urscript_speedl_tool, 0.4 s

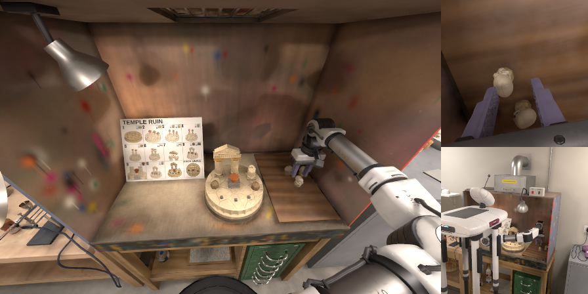R 341 470 443, -1 100 -1, -100 -1 -6, 42. Base. Head -2 36. Camera 1433, 0 59 80, 100 0 0

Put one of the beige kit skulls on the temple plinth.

speedl(in_tool([-0.003, -0.038, 0.007, 0.00, 0.00, 0.00]), a=5)
rq_move(158)
set_base([0.000, 0.000, 0.000])
set_head([0.00, 0.00])
